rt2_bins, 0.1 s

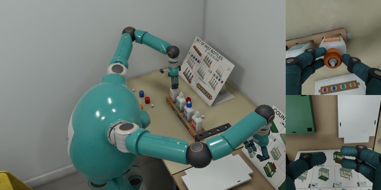R 585 -359 1033, 1 -1 -100, -21 98 -1, 22, tips 0 -20 129, 12 19 131, -12 19 130. L 403 328 937, 0 0 -100, 6 100 0, 27, tips 0 23 146, 12 -21 147, -12 -22 146. Base. Camera 52 -1117 2078, 8 77 -63, 98 -17 -8

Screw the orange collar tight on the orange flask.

0 128 128 128 128 128 128 210 128 128 128 128 128 128 128 128 128 128 128 128 128 128 93 235 128 127 128 128 128 128 128 129 128 128 128 128
